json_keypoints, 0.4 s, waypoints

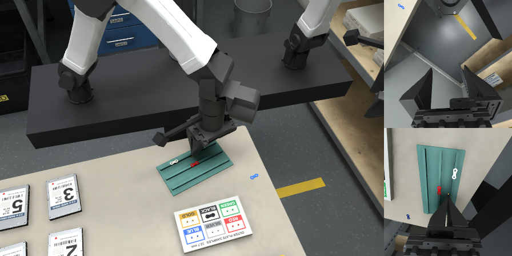R 279 -43 27, 1 0 -100, -95 -31 -1, 0. L 340 320 198, 2 1 -100, -78 62 -1, 75. Camera 713 -149 726, -58 13 -80, 22 98 1
{"right": {"points": [277.7, -43.4, 146.8, 288.4, -39.8, 26.9, 269.0, -46.1, 26.7]}, "left": {"points": [337.5, 318.1, 317.7, 303.1, 349.2, 197.2, 377.4, 290.1, 198.2]}}

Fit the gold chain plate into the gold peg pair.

{"right": {"points": [289.2, -46.3, 160.3, 311.0, -40.8, 41.9, 291.8, -46.2, 39.9]}, "left": {"points": [337.3, 318.1, 317.6, 302.9, 349.1, 197.2, 377.2, 290.0, 198.2]}}
